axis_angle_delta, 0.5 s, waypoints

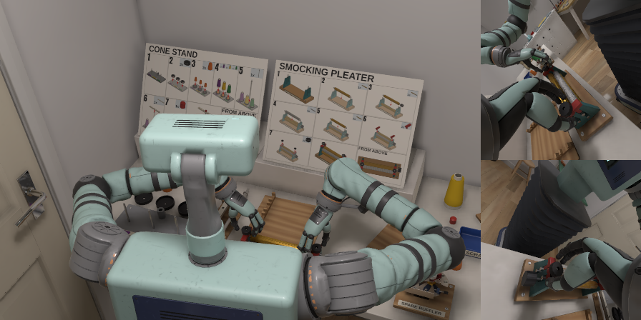R 374 -148 912, 0 0 -100, -76 66 0, 38, tips 12 14 105, 20 65 105, 6 65 105. L 411 40 913, 0 0 -100, 20 98 0, 39, tips 13 -14 104, 20 -65 105, 5 -65 105. Base. Camera -598 -271 1998, 75 23 -63, 22 -97 -9

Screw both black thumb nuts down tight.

right position: 0.0 0.0 0.0; rotation: -0.31 0.51 -0.81 0.1; gripper: 2.3; thumb: 0.0 0.9 0.0; index: 0.0 -0.9 0.1; middle: 0.0 -0.9 0.0
left position: 0.0 0.0 0.0; rotation: -0.29 0.11 -0.95 0.1; gripper: 2.4; thumb: -0.1 -0.8 0.0; index: 0.0 0.7 0.0; middle: 0.0 0.9 0.0
base: 0.0 0.0 0.0
